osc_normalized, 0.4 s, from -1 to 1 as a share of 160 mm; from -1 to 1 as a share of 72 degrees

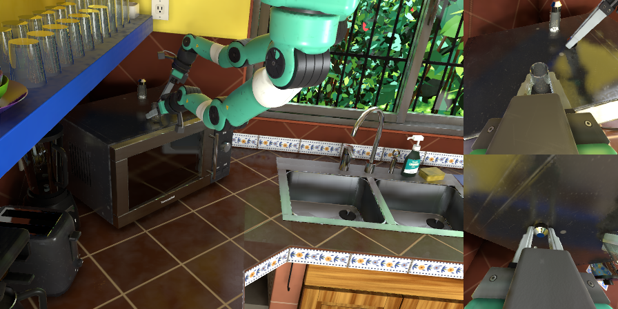R 565 -370 326, 41 17 -90, -38 93 0, 30. L 518 -222 329, 70 -46 -54, -55 -84 0, 34. Base. Camera -118 1022 908, 24 -86 -46, -95 -31 9

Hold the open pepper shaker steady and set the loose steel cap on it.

[-0.050, 0.157, 0.290, 0.001, 0.001, 0.104, 1.00, 0.000, 0.000, 0.000, 0.000, 0.000, 0.000, 1.00, 0.000, 0.000, 0.000]
